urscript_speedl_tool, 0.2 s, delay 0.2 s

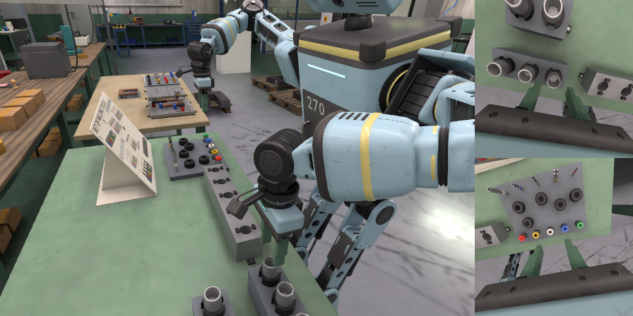R -133 354 1070, 1 100 1, -31 0 95, 43. L 71 416 391, -1 100 0, -32 0 95, 49. Base. Camera 1413, 0 48 88, 100 -1 0

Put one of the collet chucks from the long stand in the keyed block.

speedl(in_tool([0.000, 0.000, 0.000, 0.00, 0.00, 0.00]), a=5) # right
rq_move(155) # right
speedl(in_tool([-0.001, 0.000, 0.078, 0.03, -0.03, 0.05]), a=5) # left
rq_move(142) # left
set_base([0.000, 0.000, 0.00])
